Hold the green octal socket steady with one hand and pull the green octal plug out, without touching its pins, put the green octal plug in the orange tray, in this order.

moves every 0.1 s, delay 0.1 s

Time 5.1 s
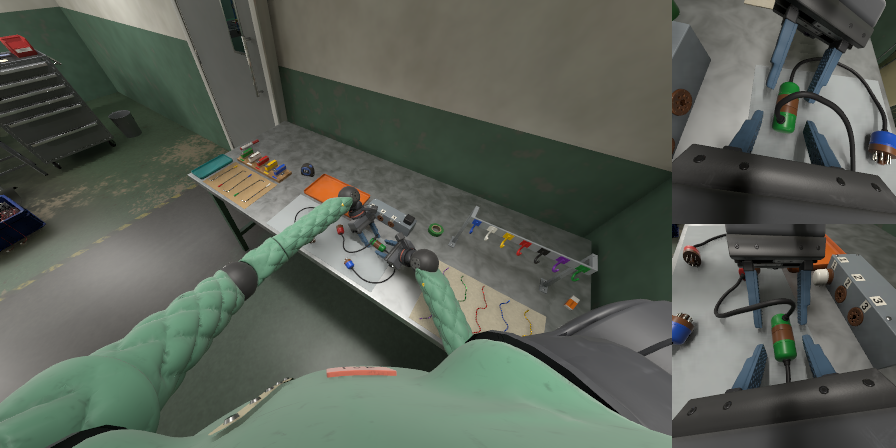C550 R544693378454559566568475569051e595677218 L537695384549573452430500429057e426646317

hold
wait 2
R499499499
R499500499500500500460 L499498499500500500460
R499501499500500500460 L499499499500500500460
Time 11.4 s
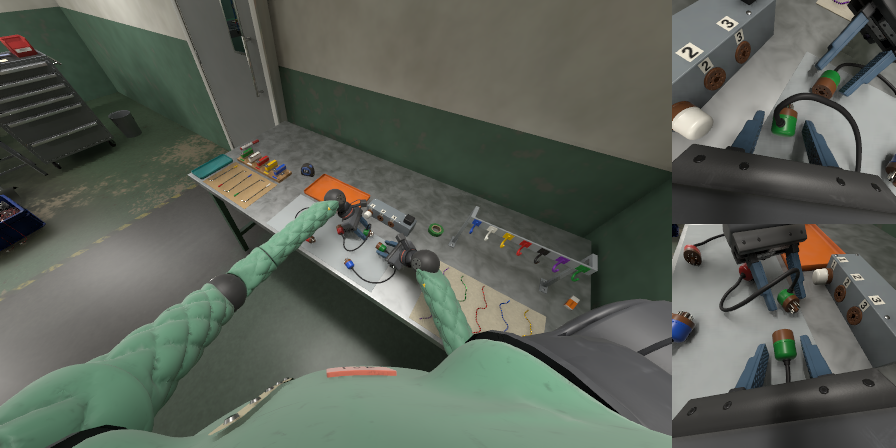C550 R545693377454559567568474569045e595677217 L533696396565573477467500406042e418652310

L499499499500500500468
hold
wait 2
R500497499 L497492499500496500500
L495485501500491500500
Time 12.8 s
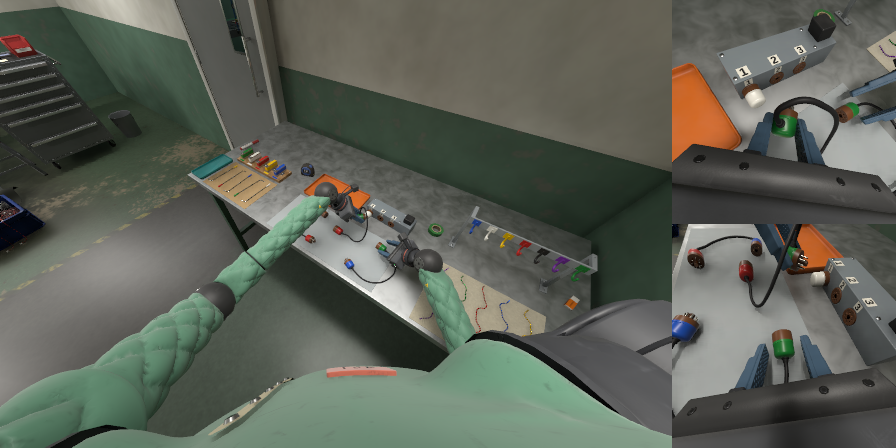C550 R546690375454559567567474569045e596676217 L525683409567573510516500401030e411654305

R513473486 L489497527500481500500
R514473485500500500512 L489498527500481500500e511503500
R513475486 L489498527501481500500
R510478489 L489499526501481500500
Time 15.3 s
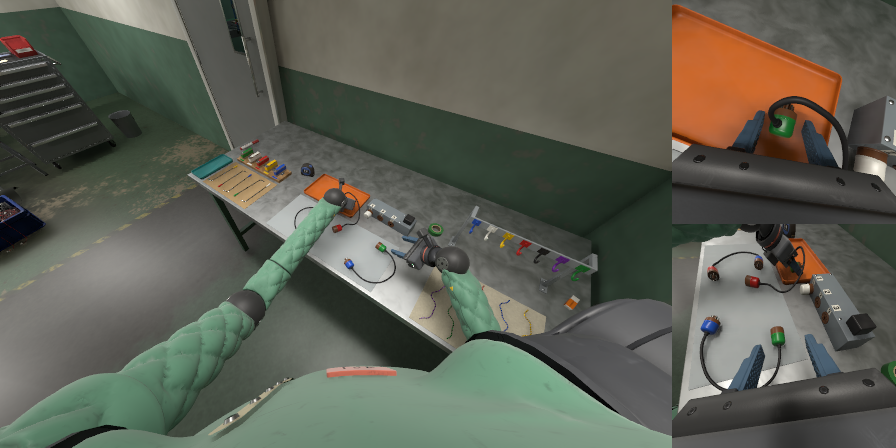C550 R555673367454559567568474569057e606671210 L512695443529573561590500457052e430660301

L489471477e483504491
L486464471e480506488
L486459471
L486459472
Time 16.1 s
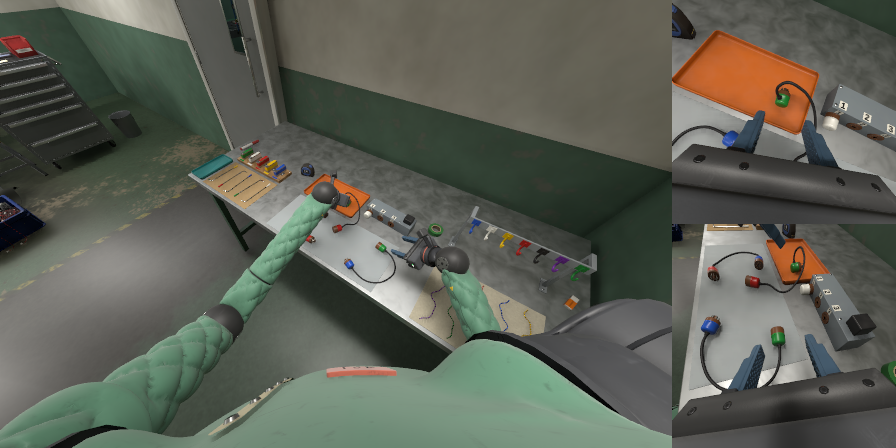C550 R555673367454559567568474569057e606671210 L504671425529573562590500457052e416664293

hold
hold
hold
hold
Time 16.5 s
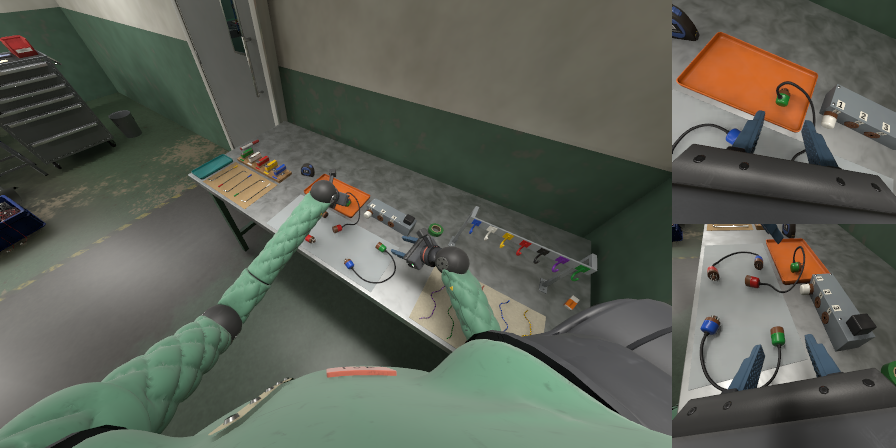C550 R555674367454559567568474569057e606671210 L503670424529573561590500457052e416664293

hold
hold
hold
hold
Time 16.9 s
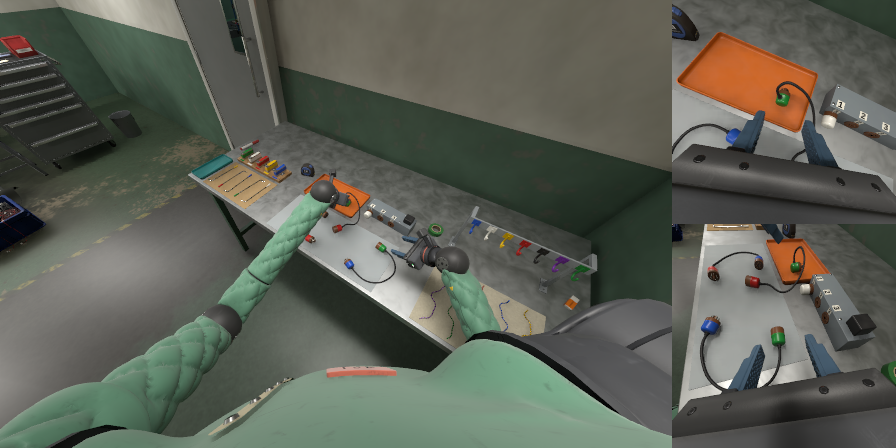C550 R555673367454559567568474569057e606671210 L503670424529573561590500457052e416664293

R499498499
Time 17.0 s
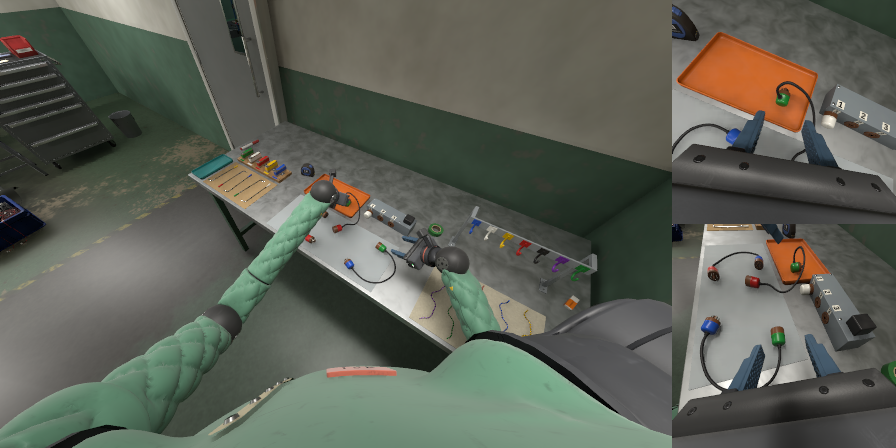C550 R555673367454559567568474569057e606671210 L503670424529573561590500457052e416664293

done
